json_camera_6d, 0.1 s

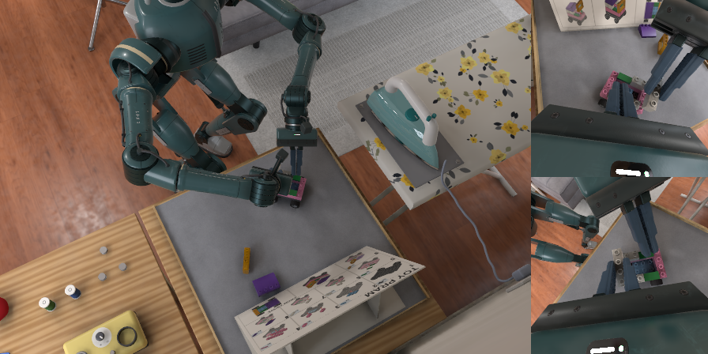R 27 -11 1420, 16 -22 96, 97 24 -10, 14. L 87 -17 1436, 0 98 21, -100 0 -2, 3. Base. Camera 1391, 1 -44 -90
{"right": {"position": [0.027, -0.011, 1.420], "rotation": [0.208, -0.946, -0.250, 0.965, 0.240, -0.104], "gripper": 0.014}, "left": {"position": [0.087, -0.017, 1.436], "rotation": [0.016, 0.215, -0.977, -1.000, 0.002, -0.016], "gripper": 0.003}, "base": [0.000, 0.000, 0.000]}

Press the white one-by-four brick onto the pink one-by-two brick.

{"right": {"position": [0.027, -0.011, 1.420], "rotation": [0.208, -0.946, -0.249, 0.965, 0.240, -0.103], "gripper": 0.000}, "left": {"position": [0.087, -0.017, 1.436], "rotation": [0.016, 0.215, -0.977, -1.000, 0.002, -0.016], "gripper": 0.007}, "base": [0.000, 0.000, 0.000]}
